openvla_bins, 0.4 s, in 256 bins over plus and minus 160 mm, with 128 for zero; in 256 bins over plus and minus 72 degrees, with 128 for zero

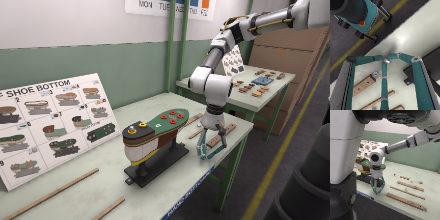R 164 185 691, -5 89 45, -92 -22 33, 14, tips 0 -13 198, 13 6 198, -12 5 198. Base. Camera 482, 5 -89 -45

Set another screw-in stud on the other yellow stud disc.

129 117 122 128 128 128 0 128 128 128 128 128 128 128 128 128 128 128 128
